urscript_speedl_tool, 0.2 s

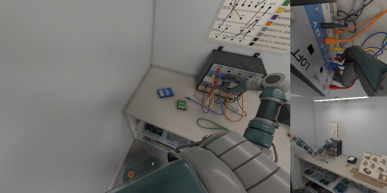R 478 459 451, -45 17 88, 2 98 -18, 9, tips 17 30 106, 18 64 108, 7 43 74, -10 40 68, -22 39 59. Base. Camera 633, 0 82 58, 100 0 0

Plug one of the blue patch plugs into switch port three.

speedl(in_tool([-0.024, 0.005, -0.083, 0.00, 0.00, 0.00]), a=5)
rq_move(232)
set_thumb([0.000, 0.000, 0.000])
set_index([0.000, 0.000, 0.000])
set_middle([0.000, 0.000, 0.000])
set_ring([0.000, 0.000, 0.000])
set_little([0.000, 0.000, 0.000])
set_base([0.000, 0.000, 0.00])
